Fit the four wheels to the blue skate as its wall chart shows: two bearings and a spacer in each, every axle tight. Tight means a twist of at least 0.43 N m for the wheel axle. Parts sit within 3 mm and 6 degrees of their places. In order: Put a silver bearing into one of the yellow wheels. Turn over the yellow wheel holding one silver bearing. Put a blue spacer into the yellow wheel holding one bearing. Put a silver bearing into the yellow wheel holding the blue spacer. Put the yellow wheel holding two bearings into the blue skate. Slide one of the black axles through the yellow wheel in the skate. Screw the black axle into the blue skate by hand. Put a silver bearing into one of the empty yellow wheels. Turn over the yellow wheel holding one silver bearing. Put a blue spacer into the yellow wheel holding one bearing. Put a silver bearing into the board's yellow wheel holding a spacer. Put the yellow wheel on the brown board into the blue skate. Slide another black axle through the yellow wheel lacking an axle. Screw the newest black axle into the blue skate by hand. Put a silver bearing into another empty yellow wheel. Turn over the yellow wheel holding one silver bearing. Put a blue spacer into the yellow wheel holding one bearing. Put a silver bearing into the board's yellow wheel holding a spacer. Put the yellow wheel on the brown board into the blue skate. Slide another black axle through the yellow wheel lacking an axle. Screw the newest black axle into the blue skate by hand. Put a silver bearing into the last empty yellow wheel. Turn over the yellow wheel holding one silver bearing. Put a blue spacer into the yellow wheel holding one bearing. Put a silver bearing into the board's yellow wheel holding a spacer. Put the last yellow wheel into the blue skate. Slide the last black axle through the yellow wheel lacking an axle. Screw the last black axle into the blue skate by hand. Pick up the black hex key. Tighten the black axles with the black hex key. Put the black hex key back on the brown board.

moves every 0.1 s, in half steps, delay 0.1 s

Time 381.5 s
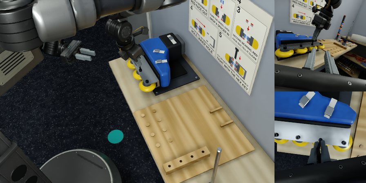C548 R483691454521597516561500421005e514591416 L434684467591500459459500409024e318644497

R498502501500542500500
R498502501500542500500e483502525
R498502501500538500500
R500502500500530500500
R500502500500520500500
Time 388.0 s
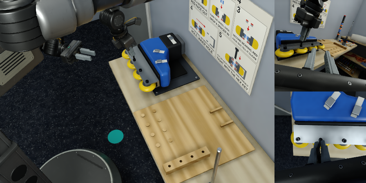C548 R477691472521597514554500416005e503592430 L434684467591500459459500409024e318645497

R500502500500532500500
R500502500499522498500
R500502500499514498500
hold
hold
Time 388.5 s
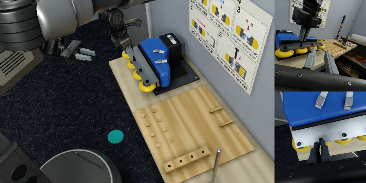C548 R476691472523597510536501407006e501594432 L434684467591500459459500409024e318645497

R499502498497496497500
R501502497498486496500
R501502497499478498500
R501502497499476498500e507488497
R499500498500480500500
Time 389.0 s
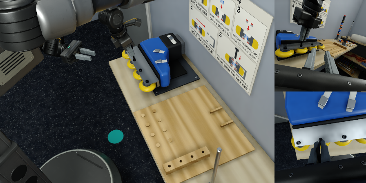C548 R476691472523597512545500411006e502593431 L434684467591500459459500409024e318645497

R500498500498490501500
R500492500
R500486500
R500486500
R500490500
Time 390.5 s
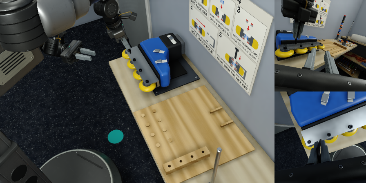C548 R472687481525597504514500401005e490587443 L434684467591500459459500409024e318644497

R488498523502534499500e459492527
R495498509502516499500e480494513
hold
R500500500
R500502500500500500500
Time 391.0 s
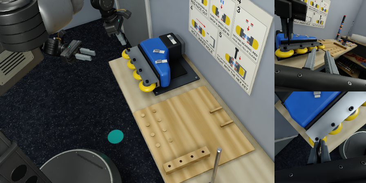C548 R468687487526597496485500401005e480586449 L434684467591500459459500409024e318644497

R500500500
hold
hold
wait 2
R503500507
R506500513
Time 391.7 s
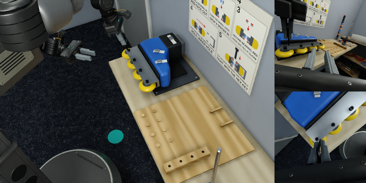C548 R469687487526597496485500401005e480587449 L434684467591500459459500409024e318644497

R505504515
R504508514
R503510507
R501510502
R500508500
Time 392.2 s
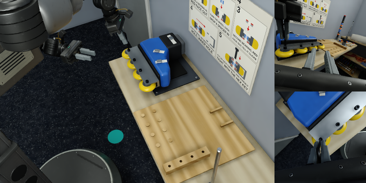C548 R470689490526597496485500401005e478588450 L434684467591500459459500409024e318644497

hold
R499502498
R499502498
R500506500
R500508500
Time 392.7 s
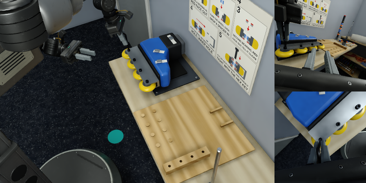C548 R470690490526597496485500401005e478589450 L434684467591500459459500409024e318644497

R500508500
R500504500
R500502500
hold
hold
R500502500500506500500
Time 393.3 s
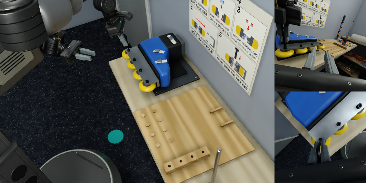C548 R470691490526597496485500401005e477590450 L434684467591500459459500409024e318644497

R500502500500516500500
R500502500500526500500
R501502502501534502500
R501502502501538502500
R501502502500540500500
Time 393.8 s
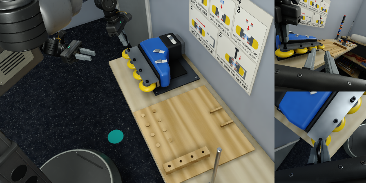C548 R470691491524597491465500406005e475592451 L434684467591500459459500409024e318644497

R500502500500540500500e479504512
R500502500500538500500
R500502500497530499500
R500502500497522499500
hold
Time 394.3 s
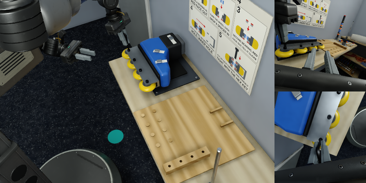C548 R470691491521597486440501420006e472593452 L434684467591500459459500409024e318645497

R500502500496508502500
hold
hold
R499502498496498500500
R499502498496490500500e493492503
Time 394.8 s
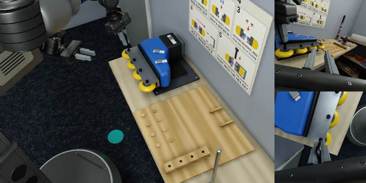C548 R470691491520597485438501421006e471593452 L434684467591500459459500409024e318645497

R499502498498482501500
R499502498498478501500
R499502498500484500500
R500498500500492500500
R500492500
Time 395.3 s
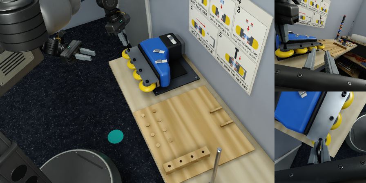C548 R470691491523597487450500413005e472591452 L434684467591500459459500409024e318645497

R500486500
R500486500
R500490500
hold
hold
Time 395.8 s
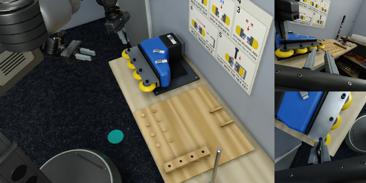C548 R470688491523597487451500413005e473590452 L434684467591500459459500409024e318645497

hold
R501478493500498500500e513474499
R504458481e528452494 L502500499
R513450450500498500500e553438481 L508500494
R519456419500496500500e570436466 L519498485
R525472395498496501500e582454448 L543498470
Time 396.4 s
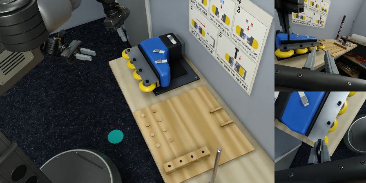C548 R471681486523597488452501412005e479581450 L435684467591500459459500409024e318645497

R530490380498496501500e582476444 L567498455
R531500377498494501500 L584498447
R529500378498494501500 L587498444
R526500387498496501500 L587498444
R522500398498496501500 L587498444
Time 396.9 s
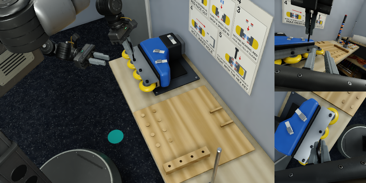C548 R479678455524597490457501410005e501574435 L453683455591500459459500409024e334650490

R517500425498496501500 L582498448
R510500454 L575498451e576500459
R504500481 L553498466
L533498481
L514500492
